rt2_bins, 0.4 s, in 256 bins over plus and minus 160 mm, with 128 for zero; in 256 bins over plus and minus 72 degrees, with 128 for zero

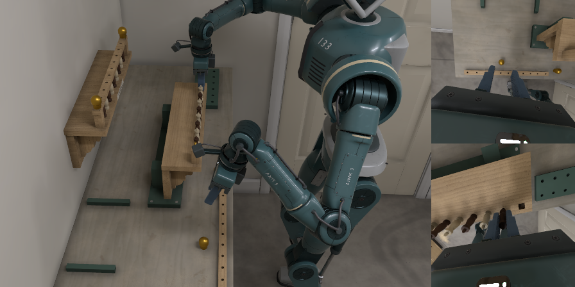R 452 -203 197, 0 0 -100, 1 -100 0, 14. L 397 329 223, 35 -5 -94, -17 -99 -1, 36. Base. Camera 376 1169 1094, 1 -77 -64, -100 -3 2

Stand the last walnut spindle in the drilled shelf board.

0 128 128 115 128 128 128 254 128 128 128 128 128 128 172 128 128 128
